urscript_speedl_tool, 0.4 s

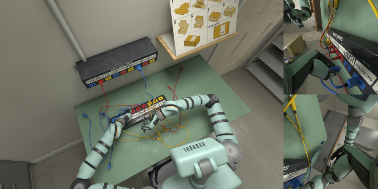R -26 837 244, -84 50 22, -25 0 -97, 13, tips 14 21 91, 14 57 92, 5 36 62. L -138 901 341, -29 67 68, -89 6 -44, 6, tips 12 -30 104, 17 -48 105, 3 -49 104. Base. Camera 1806, -3 88 47, 100 3 0

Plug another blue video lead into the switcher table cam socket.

speedl(in_tool([-0.001, 0.001, -0.001, 0.00, 0.00, 0.00]), a=5) # right
rq_move(213) # right
set_thumb([0.000, 0.000, 0.000]) # right
set_index([0.000, 0.000, 0.000]) # right
set_middle([0.000, 0.000, 0.000]) # right
speedl(in_tool([0.000, 0.001, 0.004, 0.01, 0.00, -0.01]), a=5) # left
rq_move(255) # left
set_thumb([-0.001, 0.017, 0.010]) # left
set_index([0.000, -0.009, 0.005]) # left
set_middle([-0.001, -0.004, 0.001]) # left
set_base([0.000, 0.000, 0.000])
